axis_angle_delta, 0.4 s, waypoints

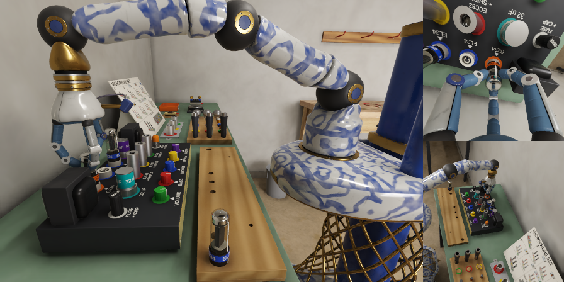R 676 146 128, 0 1 -100, 24 97 1, 22, tips 0 -18 146, 17 9 146, -17 10 145. Base. Camera 435 577 318, -5 -95 -32, -100 5 1

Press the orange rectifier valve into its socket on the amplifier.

position: 0.0 -0.1 0.2; gripper: 2.7; thumb: 0.0 -0.3 0.0; index: 0.3 0.2 0.0; middle: -0.2 0.1 0.1
base: 0.0 0.0 0.0
